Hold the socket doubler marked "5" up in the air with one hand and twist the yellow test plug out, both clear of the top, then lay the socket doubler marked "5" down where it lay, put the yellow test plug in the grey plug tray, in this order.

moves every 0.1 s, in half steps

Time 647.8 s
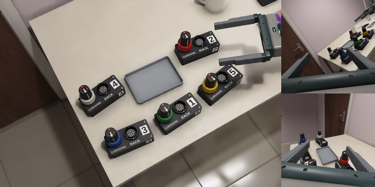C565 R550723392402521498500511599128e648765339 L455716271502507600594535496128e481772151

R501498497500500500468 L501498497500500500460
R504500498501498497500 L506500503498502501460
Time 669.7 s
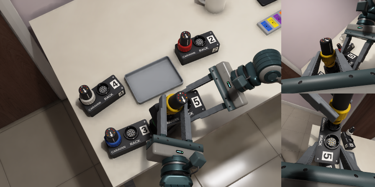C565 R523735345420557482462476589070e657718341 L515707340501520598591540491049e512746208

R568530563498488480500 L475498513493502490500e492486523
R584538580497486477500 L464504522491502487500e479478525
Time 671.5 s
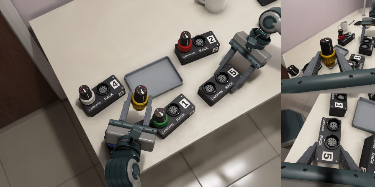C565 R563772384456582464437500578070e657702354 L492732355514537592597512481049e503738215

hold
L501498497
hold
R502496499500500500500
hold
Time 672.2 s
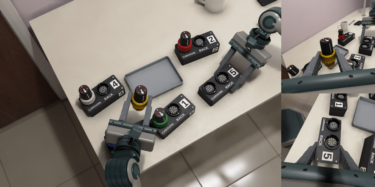C565 R563773384456583464437500578070e657701354 L492733355514537592597512481049e503738215

hold
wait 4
R501496497500500500526
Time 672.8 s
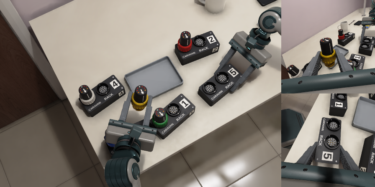C565 R563773384456583464437500578070e657701354 L492733355514537592597512481049e503738215

hold
hold
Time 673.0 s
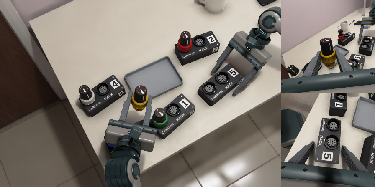C565 R563772384456583464437500578096e657701354 L492733355514537592597512481049e503738215

hold
R504494500
R509484504499500503500
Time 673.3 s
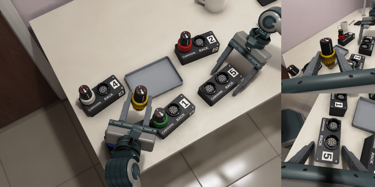C565 R563772384456583464437500578096e657701354 L492733355514537592597512481049e503738215

R520464512
R533438523
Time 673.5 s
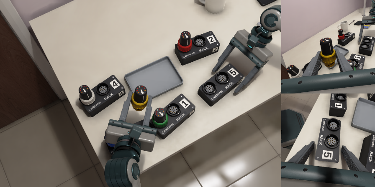C565 R564770385455582464437500578096e658701354 L492733355514537592597512481049e503738215

R528414521498502501500
R501396506496508505500
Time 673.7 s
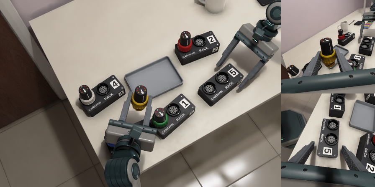C565 R567766387455582464437500578096e659698354 L492733355514537592597512481049e503738215

R465392482492514511500
R433396461492518514500
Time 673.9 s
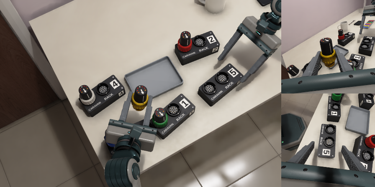C565 R565755387452580464440500580096e661697353 L492733355514537592597512481049e503738215

R414402446488522516500
R404406441489524517500
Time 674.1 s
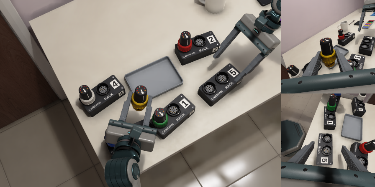C565 R558747383447577465445499584096e661697353 L492733354514537592597512481049e503738215

R400408438487524518468
R398410437487524518500
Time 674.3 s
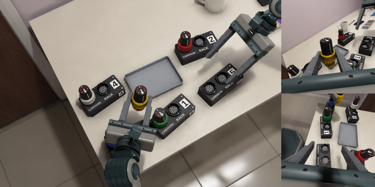C565 R552741380442574467450500587096e660699353 L492733354514537592597512481049e503738215

R397412435487524518500
R395416436489524517500e478500519
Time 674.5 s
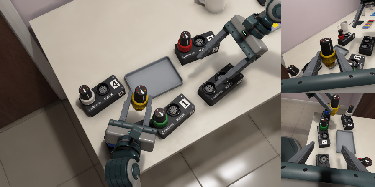C565 R541732373435569469458501591096e659699354 L492733355514537592597512481049e503738215

R393420437490524519500e472494524
R391424437490524519500
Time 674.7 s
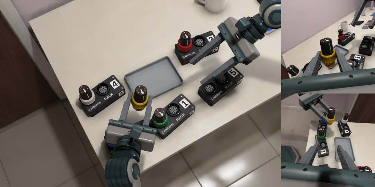C565 R532725368430565472464502593064e657698356 L492733355514537592597512481049e503738215

R391428437488524520500
R391432438489522517500
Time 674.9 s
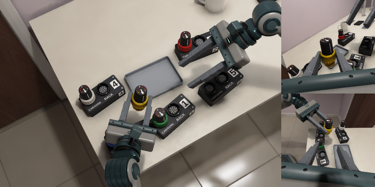C565 R523719363425561475471503596064e654697359 L492733355514537592597512481049e503738215

R407442446491518516500
R430456458493514513500
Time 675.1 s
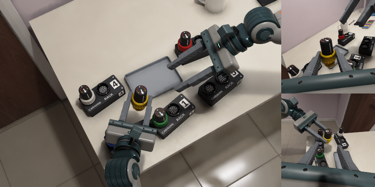C565 R514714359421557478477505597064e650695363 L492733355514537592597512481049e503738215

R456472474496510509500
R478484485
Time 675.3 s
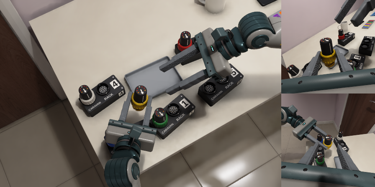C565 R509712356418554480480506598064e647694365 L492733355514537592597512481049e503738215

hold
hold
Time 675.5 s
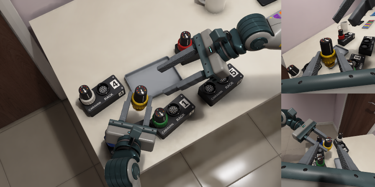C565 R508711355418553480481506598064e646694365 L492733355514537592597512481049e503738215

hold
hold
R494504497
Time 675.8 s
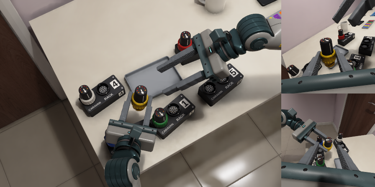C565 R508711355418553480481506598064e646694365 L492733355514537592597512481049e503738215

R485510494e489486513
R467524490
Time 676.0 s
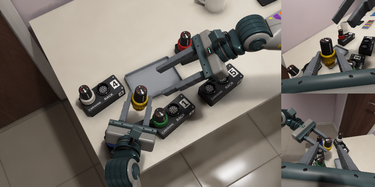C565 R507712355418553480481506598064e646693366 L492733354514537592597512481049e503738215

R449534486498500501500
R437540484
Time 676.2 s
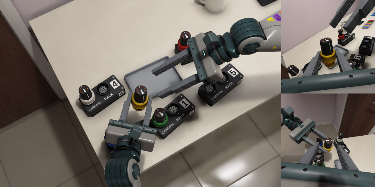C565 R503715354418553480481506598064e643691369 L492733354514537592597512481049e503738215

R436542482
R444536485
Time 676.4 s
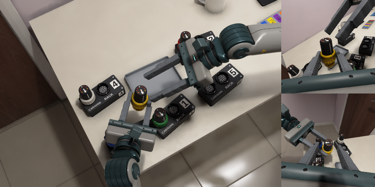C565 R497718353418553480480507598064e638687372 L492733355513537592597512481049e503738215

R457528487
R472516490e466490516
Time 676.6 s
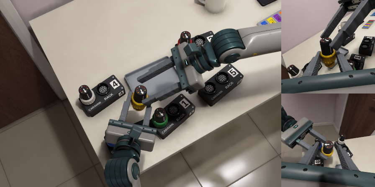C565 R494721352418553480480507598064e633685375 L492733355514537592597512481049e503738215

R482510492e478498510
Re487500505
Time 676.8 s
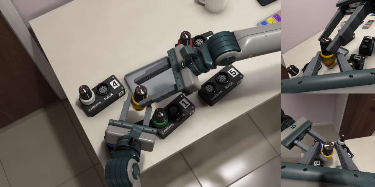C565 R491723352417553480481507598064e631685376 L492733355514537592597512481049e503738215

hold
hold
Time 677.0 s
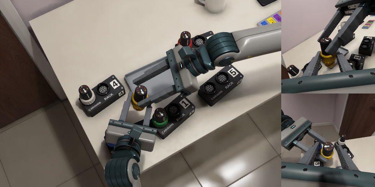C565 R490723352417553480481507598064e630685376 L492733355514537592597512481049e503738215

R503498496502500499460
R503498496500500500460
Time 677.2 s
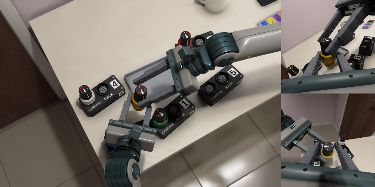C565 R490723352417553480481507598059e630685376 L492733355514537592597512481049e503738215

R501498497500500500460
R501498497500500500464
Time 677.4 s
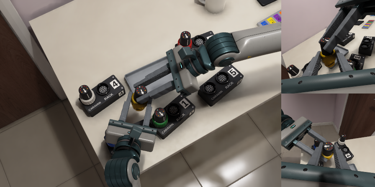C565 R490723352418553480481507598035e630685376 L492733354514537592597512481049e503738215

hold
hold
hold
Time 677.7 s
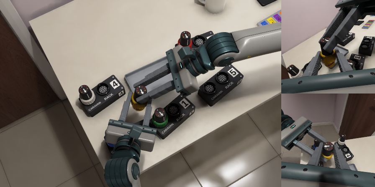C565 R490723352418553480481507598035e630685376 L492733355514537592597512481049e503738215

L502496499500500500527
hold
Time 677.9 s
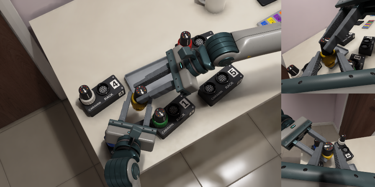C565 R490723352418553480481507598035e630685376 L492733355514537592597512481051e503738215

hold
hold
R503496501 L500496491
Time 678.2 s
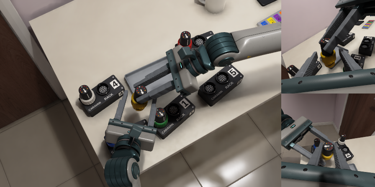C565 R490723352418553480481507598035e630685376 L492733355514537592597512481076e503738215

R505500513502504499500 L498492479
R507504537503508496500 L495482457
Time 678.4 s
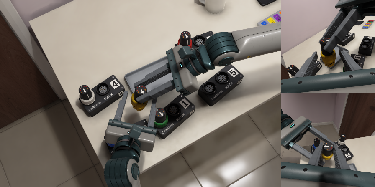C565 R491723352418553481481507598035e630685376 L492732354514537592597512481076e503738215

R509510563505514493500 L491472430
R511518587505518488500e503478505 L487464405
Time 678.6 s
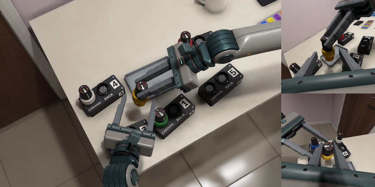C565 R491724356418554483483506598035e631684376 L492731351513537592597512481076e502739211

R514526602507522487500e498478505 L481460385
R515536603508522486500 L478456375e465514410
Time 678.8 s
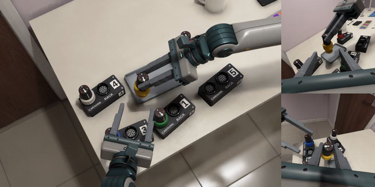C565 R492726366419558489490505599035e631682376 L490727340513537592598512481076e500741205

R517548598508522486500 L479458373e461510407
R514556584507518487500 L482462387
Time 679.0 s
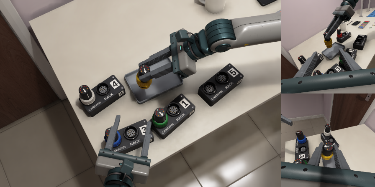C565 R493730374421561496497503600035e631681377 L488724329513537592598512481076e497743197

R512562569504516491500 L487472414
R510554552503512494500 L493480445
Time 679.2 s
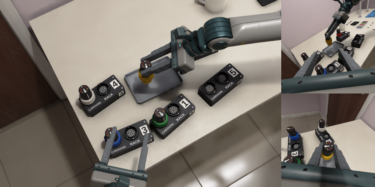C565 R494736381423564500501502600035e630682377 L486721321513537592598512481076e495743190

R507542535503508496500
R506526519
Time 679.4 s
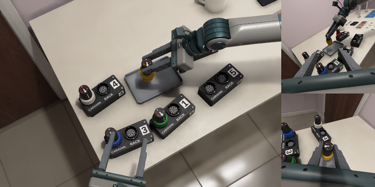C565 R495740385424565503504501600035e630685376 L486720318513537592597512481076e494743188

R504512507502502499500
R503500501
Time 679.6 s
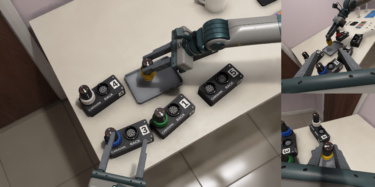C565 R495742386424565503505501600035e630686376 L486720318514537592597512481076e494743188

hold
hold
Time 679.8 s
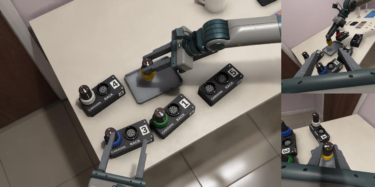C565 R495742386424565504505500600035e630686376 L486720318514537592597512481076e494743188

hold
L501498497
R502494499
hold
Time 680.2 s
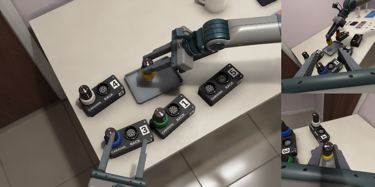C565 R495742386424565504505500600035e630686376 L486720318514537592597512481076e494743188

hold
hold
R503496496
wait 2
